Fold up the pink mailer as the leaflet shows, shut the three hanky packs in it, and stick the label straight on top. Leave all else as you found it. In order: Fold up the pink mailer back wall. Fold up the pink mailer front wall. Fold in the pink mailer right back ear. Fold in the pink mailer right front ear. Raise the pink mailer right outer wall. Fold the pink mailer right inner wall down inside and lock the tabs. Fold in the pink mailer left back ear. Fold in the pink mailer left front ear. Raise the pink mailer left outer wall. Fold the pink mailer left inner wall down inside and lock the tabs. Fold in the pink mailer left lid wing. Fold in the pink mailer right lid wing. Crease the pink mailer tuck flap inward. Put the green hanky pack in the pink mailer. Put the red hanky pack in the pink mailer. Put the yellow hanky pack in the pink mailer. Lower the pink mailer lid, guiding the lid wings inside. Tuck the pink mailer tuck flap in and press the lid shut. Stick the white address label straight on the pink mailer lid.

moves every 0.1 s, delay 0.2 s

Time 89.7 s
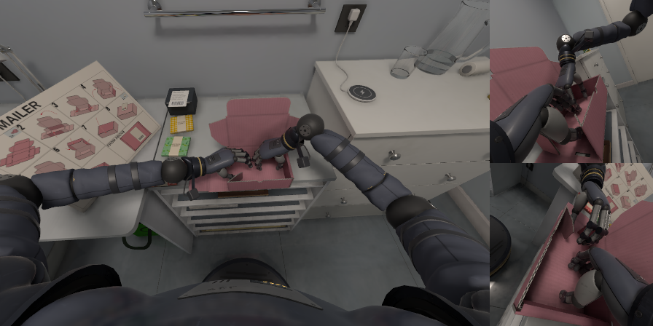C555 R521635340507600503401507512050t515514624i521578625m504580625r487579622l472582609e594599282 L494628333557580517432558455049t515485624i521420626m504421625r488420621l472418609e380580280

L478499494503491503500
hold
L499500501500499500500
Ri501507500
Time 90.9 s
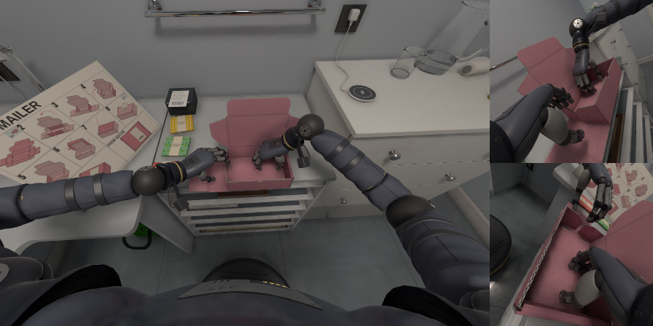C555 R521635340507600503401507512050t515514624i521579625m504580625r487579622l472582609e594599282 L476623329533591526433542439059t515490624i521416626m504416625r488415621l472414609e371567274

L488506486488508510500
L491509486488512507500
L491510487491513501500
L491510489495513495500
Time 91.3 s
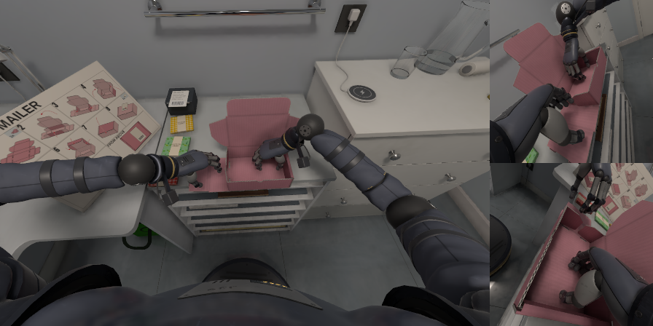C555 R521635340507600503401507512050t515514624i521579625m504580625r487579622l472582609e594599282 L469625321518598508422519440060t515491624i521415626m504416625r488415621l472413609e370557277

Ri501507501 L491509492499510492500
L493507496502505492500
L495506497504503492500
L495506498504502492500
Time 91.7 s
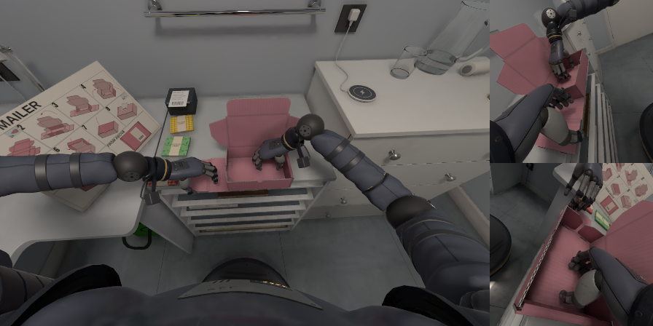C555 R522635340507600503401507512050t515514624i521579625m504580625r487579622l472582609e594599282 L465629317525597499415522453060t515491624i521415626m504416625r488415621l472413609e369553274

L496505498504500492500
L496504499505499493500
L496504499505498495500
L497505499505497495500
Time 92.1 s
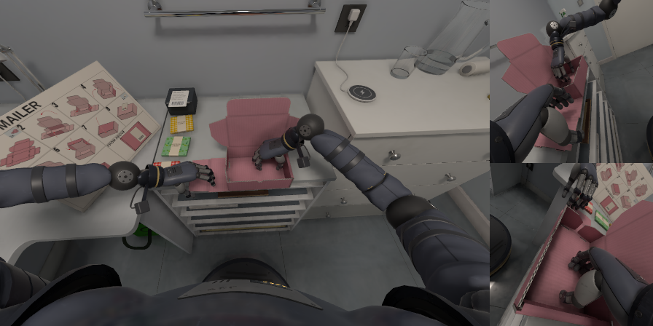C555 R521635340507600503401507512050t515514624i521579625m504580625r487579622l472582609e594599282 L464631316536593505417534456060t515491624i521415626m504416625r488415621l472413609e366558267

Ri500508501 L497504499505497495500
L496505499505497495500
L496505500505496495500
L498505500505495496500
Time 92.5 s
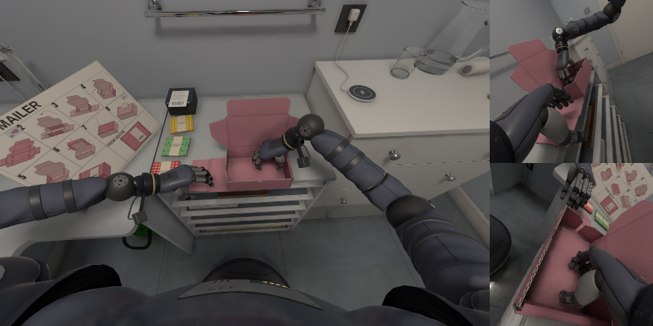C555 R521635340507600503401507512050t515514624i521579625m504580625r487579622l472582609e594599282 L462632316543589513422544455060t515491624i521415626m504416625r488415621l472413609e365565258

L497505500506495497500
L497506500506493497500
L496508500506490497500
L494508502506489498500
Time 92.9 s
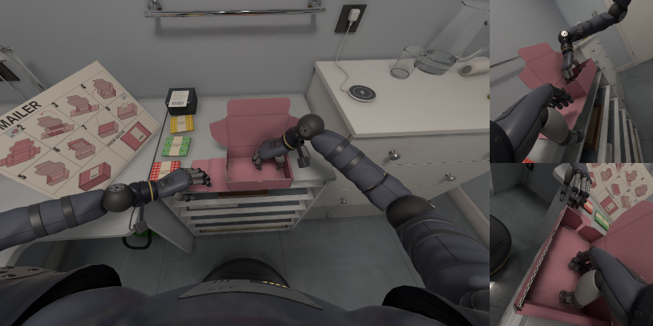C555 R521635340507600503401507512050t515514624i521579626m504580625r487579622l472582609e594599282 L461634316547585524428552454060t515491624i521415626m504416625r488415621l472413609e365574248

L495505515504493499500
L500500530502497500500
Ri502508500 L503488528500501501500
L503476514499503502500
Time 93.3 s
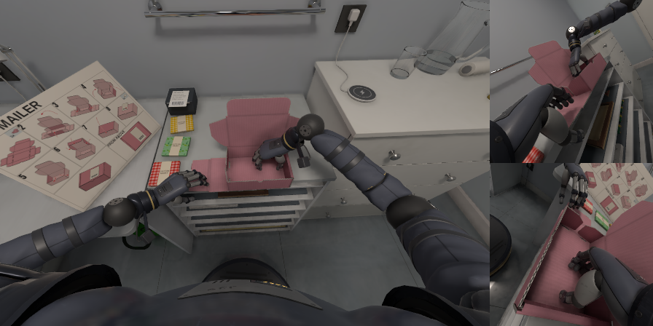C555 R522635340507600503401507512050t515514624i520579626m504580625r487579622l472582609e594599282 L460636321545582536436558449060t515491624i521415626m504416625r488415621l472413609e368582244

L503470505499503502500
L504471503498503501500t499497500
L505477504498503501500t498497500
L506484504499502501500
